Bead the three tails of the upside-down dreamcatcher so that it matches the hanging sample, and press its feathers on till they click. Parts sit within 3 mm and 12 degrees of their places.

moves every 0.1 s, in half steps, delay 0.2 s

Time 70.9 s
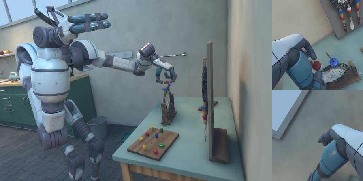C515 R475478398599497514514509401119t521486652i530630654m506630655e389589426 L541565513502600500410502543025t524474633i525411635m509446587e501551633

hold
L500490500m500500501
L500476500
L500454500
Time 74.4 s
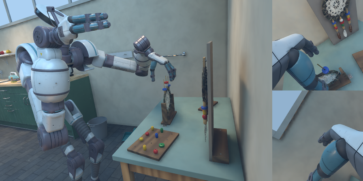C515 R475478398599497514514509401119t521486652i530630654m506630655e389589426 L532555502501600500411501545096t522498653i533384655m509381654e507552618

L452580442500504500500t500490500i500510500m500511500
L453584444500504500500t500491500i500511500m500511500
L456588447498504500500t500491500i500511500m500511500
L459592451498504500500t500492500i500511500m500511500e479546472
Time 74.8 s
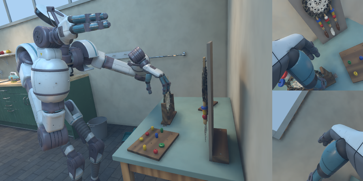C515 R475478398599497514514509401119t521486652i530630654m506630655e389589426 L521571489501600500412501547070t521486654i533397655m509395654e505561608

L464594457500504502500t500492500i500511500m500511500e478542477
L469588460t500491500i500511500m500511500e476540479
L476568471500502500500t500490500i500506500m500511500e480530486
L483548482t500489500i500506500m500505500
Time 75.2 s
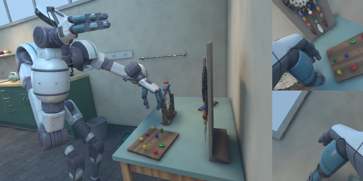C515 R475478398599497514514509401119t521486652i530630654m506630655e390589426 L512590478500600500413500549046t521476654i533411655m509408655e500571602

L492522492t500496500i500505500m500505500
L498506499498502500500t500496500m500504500
Lt500497499i500503499m500503499
Lt500498500i500501500m500501500
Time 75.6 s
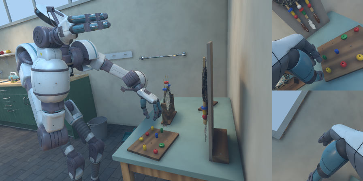C515 R475478398599497514514509401119t521486652i530630654m506630655e389589426 L509601474500600500414500550026t521465654i533419655m509418655e497576599

L500502498
L499514494
L497528488
L497540486
